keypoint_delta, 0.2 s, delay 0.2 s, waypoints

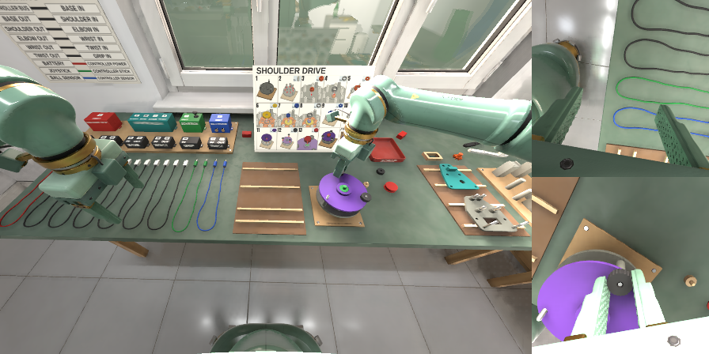R 219 391 342, 0 100 -2, 71 1 71, 24. L -298 324 199, 0 100 0, 9 0 100, 77. Base. Head 0 51. Camera 496, 0 78 63, 100 0 0

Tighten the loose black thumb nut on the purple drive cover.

R501500500510501535487500470 L500500500499500500499500500 B500501500
